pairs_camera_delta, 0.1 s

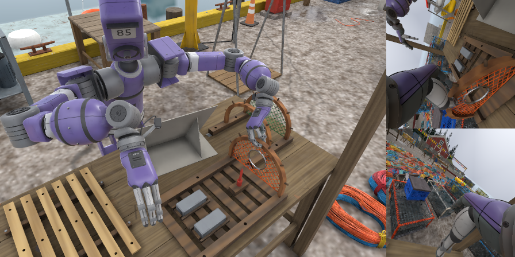R -103 181 680, 6 91 42, 38 37 -85, 96, tips 15 -12 123, 21 106 124, 4 106 125, -13 107 122. L 264 55 1095, 32 92 21, 78 -39 49, 15, tips 16 -30 125, 24 -60 126, 6 -60 125, -10 -43 55. Base. Camera 962, 2 -77 -64

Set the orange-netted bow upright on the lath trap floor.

R: position x=+0 y=+0 z=+0 thumb thumb_x=+0 thumb_y=+0 thumb_z=+0 index index_x=+0 index_y=+0 index_z=+0 ring ring_x=+0 ring_y=+0 ring_z=+0 | L: position x=+0 y=+4 z=+3 grip=-15 thumb thumb_x=+2 thumb_y=-19 thumb_z=-6 index index_x=-2 index_y=+10 index_z=-4 middle middle_x=+0 middle_y=+7 middle_z=-3 ring ring_x=+0 ring_y=+1 ring_z=+1 | base forward=+0 left=+0 turn_left=+0.0
